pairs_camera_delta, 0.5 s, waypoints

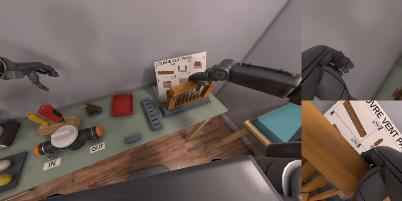R 259 -88 615, 4 59 81, -49 -70 53, 58, tips 13 4 104, 18 75 105, 3 74 105, -10 75 102, -23 80 90. L -415 -79 417, 0 50 87, 0 87 -50, 63, tips 13 -2 104, 18 -77 105, 4 -77 105, -11 -77 102, -23 -76 91. Base. Head -10 52. Camera 1432, 0 -61 -79

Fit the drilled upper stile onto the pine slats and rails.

R: position x=+1 y=-18 z=-21 rotation rx=-1.9 ry=+0.3 rz=+4.1 grip=+1 thumb thumb_x=+0 thumb_y=-1 thumb_z=+0 index index_x=+0 index_y=+1 index_z=+0 middle middle_x=+0 middle_y=+0 middle_z=+0 ring ring_x=+0 ring_y=+0 ring_z=+0 little little_x=+0 little_y=-2 little_z=+1 | L: position x=+0 y=+0 z=+0 thumb thumb_x=+1 thumb_y=+1 thumb_z=+0 index index_x=+0 index_y=+0 index_z=+0 middle middle_x=+0 middle_y=+0 middle_z=+0 ring ring_x=+0 ring_y=+0 ring_z=+0 little little_x=+0 little_y=-2 little_z=-1 | base forward=+0 left=+0 turn_left=+0.0 | head pan=+0.3 tilt=-0.1
